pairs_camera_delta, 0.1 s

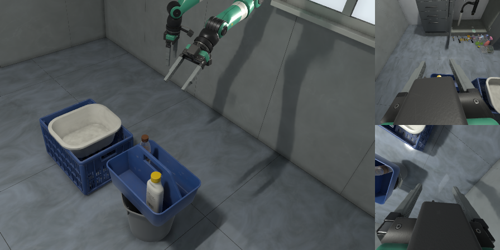R -79 -318 1610, -10 75 65, 33 -59 74, 80. L -38 -138 1096, -56 81 -18, -79 -46 40, 63. Base. Camera 1470, 10 -76 -65

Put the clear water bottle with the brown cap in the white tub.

R: position x=+0 y=+0 z=+0 rotation rx=-0.1 ry=+0.0 rz=+0.0 | L: position x=+0 y=+0 z=-1 rotation rx=-0.1 ry=-0.1 rz=-0.1 | base forward=+50 left=-36 turn_left=+2.9
